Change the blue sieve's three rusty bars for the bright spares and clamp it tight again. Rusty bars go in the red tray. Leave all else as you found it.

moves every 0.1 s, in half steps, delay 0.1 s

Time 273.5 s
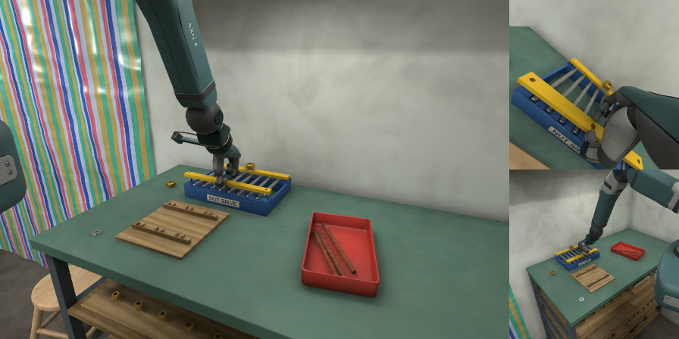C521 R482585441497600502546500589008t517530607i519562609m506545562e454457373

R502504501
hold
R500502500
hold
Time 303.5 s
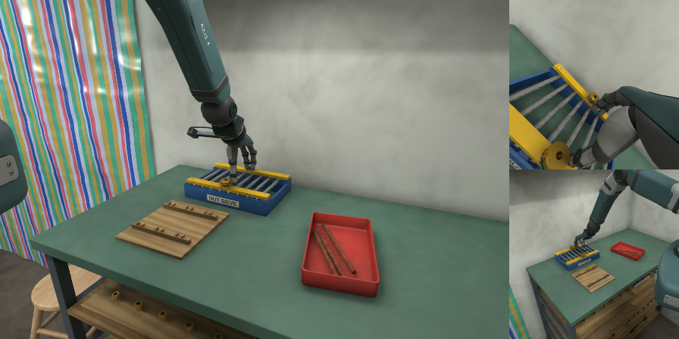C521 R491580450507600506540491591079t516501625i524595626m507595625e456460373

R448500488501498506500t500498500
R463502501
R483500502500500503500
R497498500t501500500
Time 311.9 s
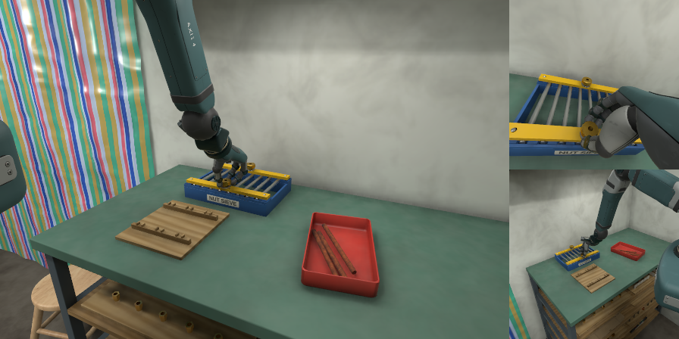C521 R481582441477593529580501560021t512527624i525563626m505565625e455455372

Rt500495500i500505500m500504500
Rt502492500i500511499m500510500
Rt503493500i499509499m501509500
Rt503497500i499505499m501504500
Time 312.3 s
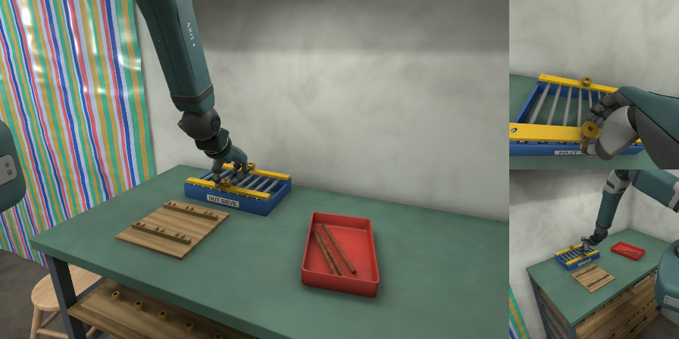C521 R481582441477593529580502560035t513521624i525571625m505572625e455455372

R500500500497496497500i499501500
R499498504485478487500
R498496509474456476500
R495496509470442467500
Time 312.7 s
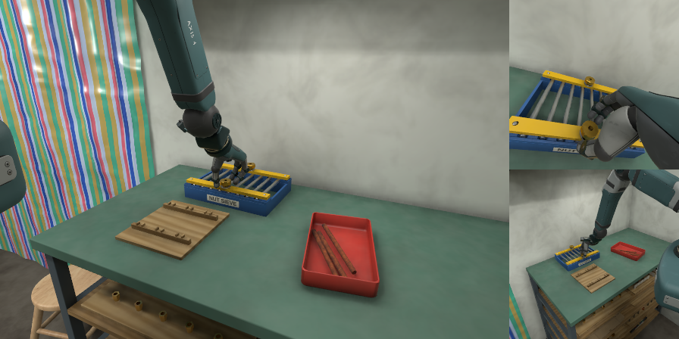C521 R481582441480596520574501568039t515519624i524574625m506574625e455455372

R495498506472438464500
R493500505477436462500
R492500504482436462500
R490500502488438459500
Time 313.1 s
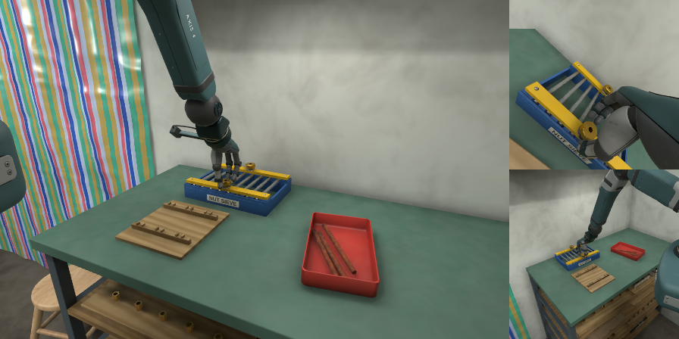C521 R481582442502600497538502593039t515519624i524574625m506574625e453454372

R490500500492442460500t500505500i500496500m501496500
R493502499495462472500
Ri500496500
Rt500503500i500496500m500496500
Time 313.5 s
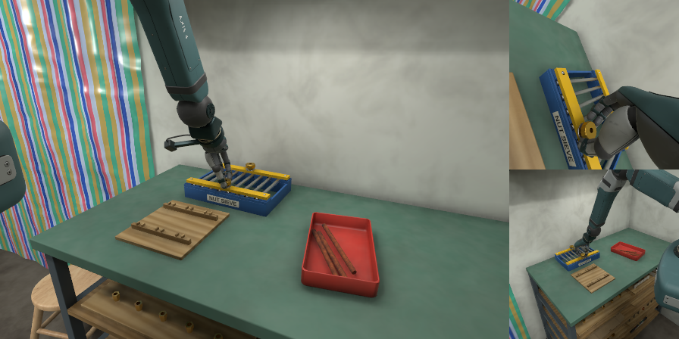C521 R480582442526596496506502600032t515523624i524571625m507570625e451454373

Rt500503500i500496500
Rt500498500i500496500m500496500
Ri500496500m500496500
Ri500496500m500496500
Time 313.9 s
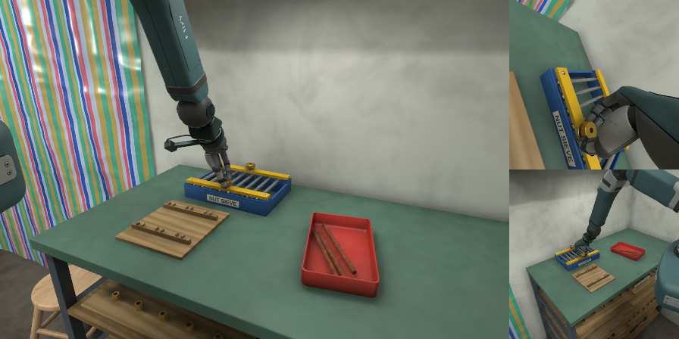C521 R480582442526596496506502600027t515523624i524566625m507566625e451454373

Ri500496500m500496500
Ri500498500m500501500
R500500497500500500500t501513498i499495499m499495498
Rt502526493i498489496m499489495
Rt504535487i497483493m499484492
Rt502526491i498486495m500487494
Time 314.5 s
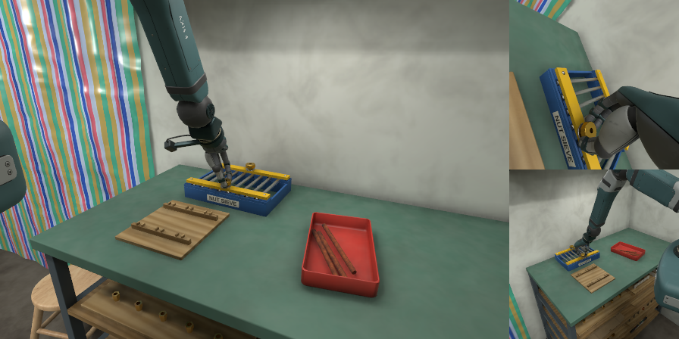C521 R480582442526596497506502600023t515526624i524563625m506564625e451454373

R502498501500504503500t501521493i498488496m500489495
R504498501503526518500
R507498501508550535500i498489496m499489496
R510498498511564543500
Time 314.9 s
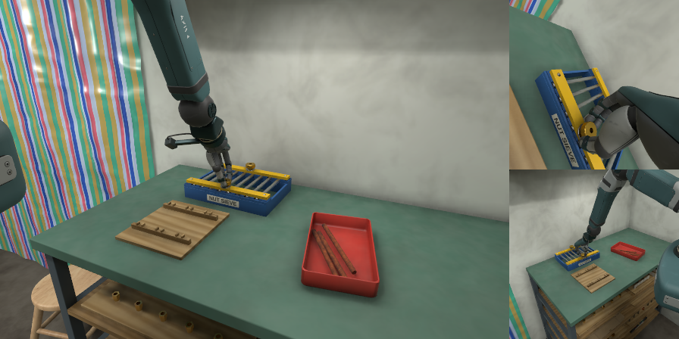C521 R480582442517598495517502598022t514526624i524562625m507564624e451454373

R508498496517566542500t504522493
R509500495521566541500t507525492i498488496m499487495
R509500492525562536500t509529490i497487495m499485494
R505500494516540524500t510531488i497485495m499484493
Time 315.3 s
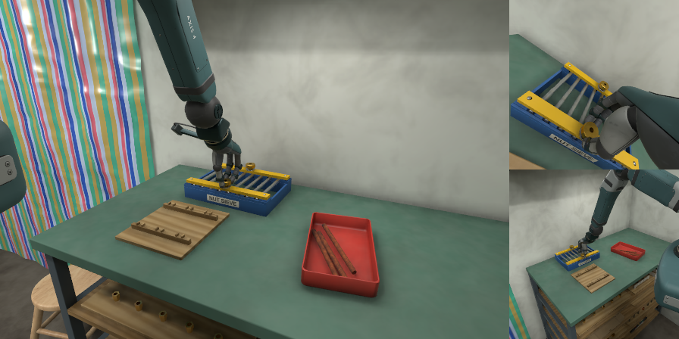C521 R481582442488599507559502581020t510527623i524562625m506564625e453454372

R503500497508516509500t511531488i497485494
hold
Rt512530488
Rt509523492i497489496m500487495
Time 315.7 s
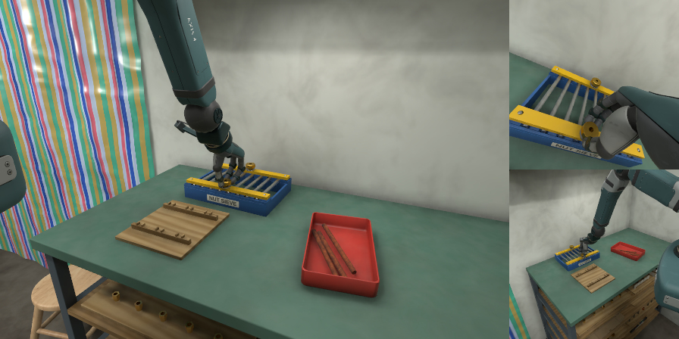C521 R481582441482597514568501573020t510528623i525562625m506564625e454454372

Rt503508499i499496499m500495499
Rt500499500i500501500m500501500
Rt500497500i500503500m500503500
Rt500496500i500505500m500505500
Rt503488500i500515500m500514500
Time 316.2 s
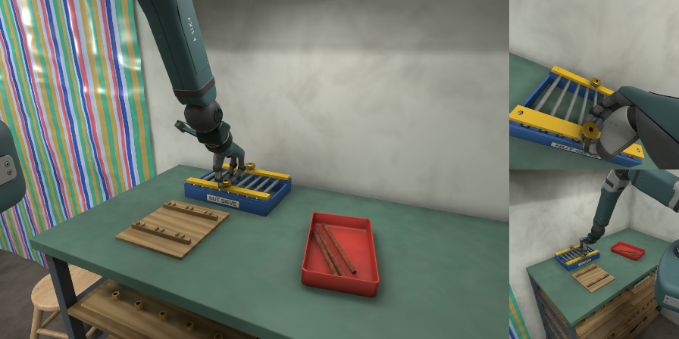C521 R481582441482597514568501573025t509525623i525564625m506567625e454454372

Rt505489501i499515500m500511500
Rt505493501i499510500m500507500
Rt503499501i499502500
hold
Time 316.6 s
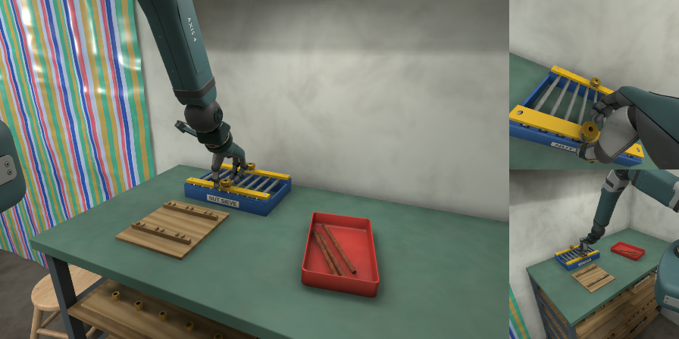C521 R481582441482597515568502573048t514515624i524579625m506578625e454454372

R500496500t501501500
R500476500
R500456497
R496440489498498499500
R491436477t500494500i500506500m500506500
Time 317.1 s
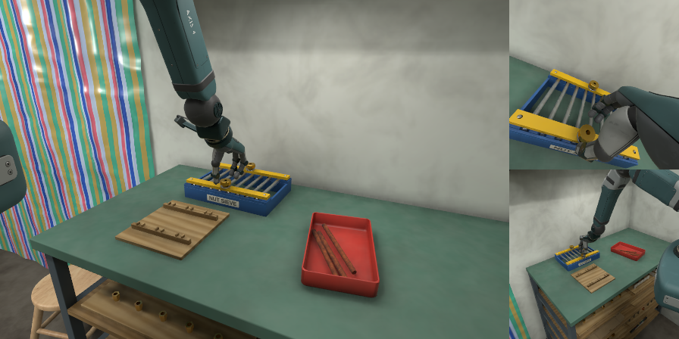C521 R481577441482597515568501573047t515516624i524578625m506578625e454450370

R482438462497494497500t500482500i500518500m500518500
R474444447495490493500
R468448435495488493500
R465446429495488493500
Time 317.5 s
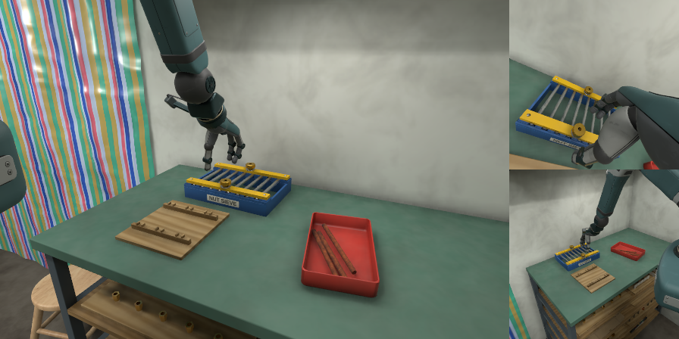C521 R478565434485598512565501576075t515502625i524592626m506592625e450438363

R465446427494488492500
R466446428494486492500
R470452436495488493500
R475462448494490495500
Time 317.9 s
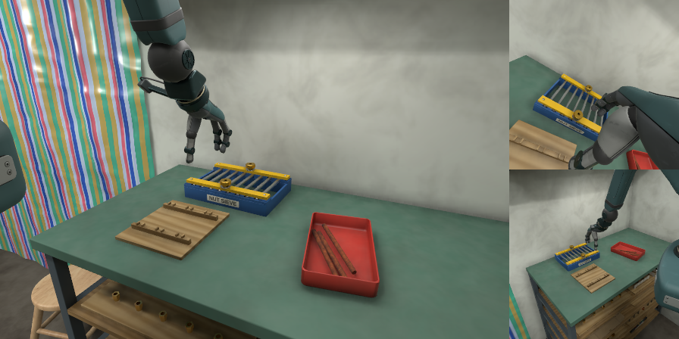C521 R471554419489599508558500581082t515498624i524595625m506596625e445424352

R485478472
hold
R500500500500500500500
hold
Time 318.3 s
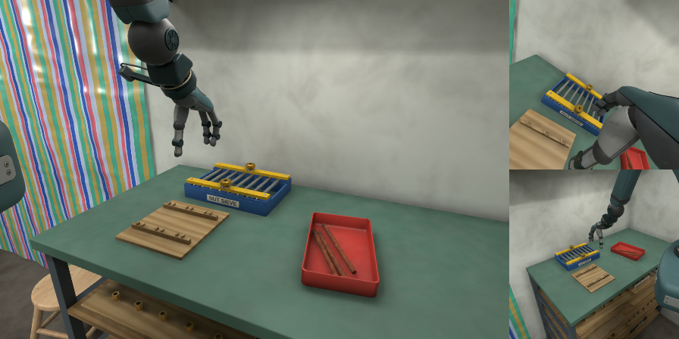C521 R468549412492600505555500584083t515498624i524595625m506596625e442418346

R500500500
hold
hold
hold
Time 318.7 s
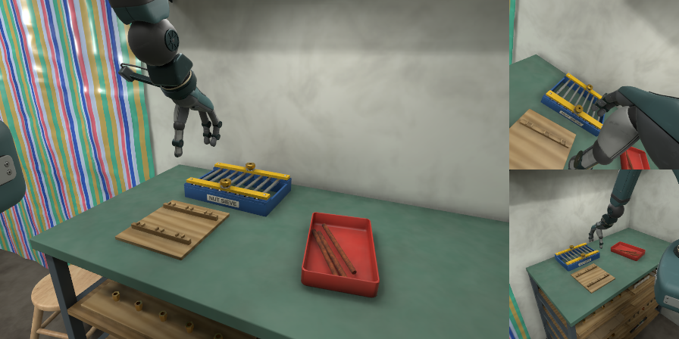C521 R468549412492600505555500584083t515498624i524595625m506596625e442418346

hold
hold
hold
hold
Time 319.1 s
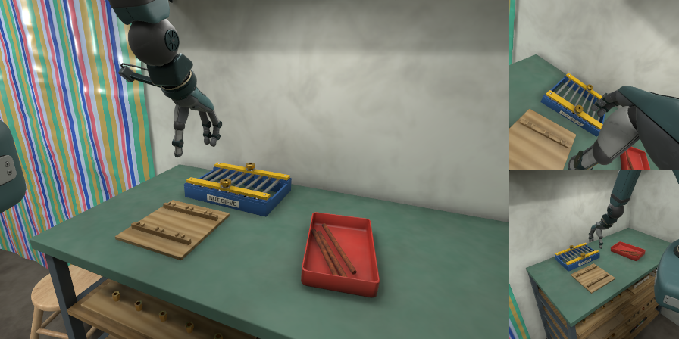C521 R468549412492600505555500584083t515498624i524595625m506596625e442419346

hold
hold
